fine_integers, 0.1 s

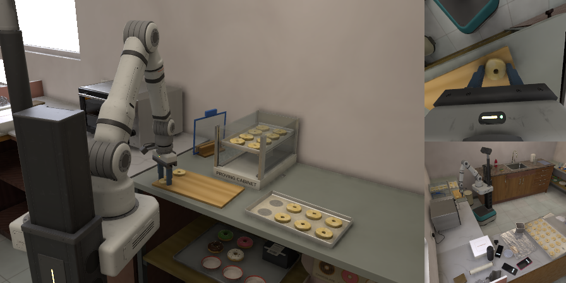R 436 8 26, -1 0 -100, 52 85 -1, 50. Base. Camera -822 -640 719, 88 32 -35, 34 -94 2
43594,781,2635,-8538,-30138,41,4978,0,0,0

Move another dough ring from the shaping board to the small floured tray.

43604,782,3012,-8539,-30151,28,4803,-14,0,0
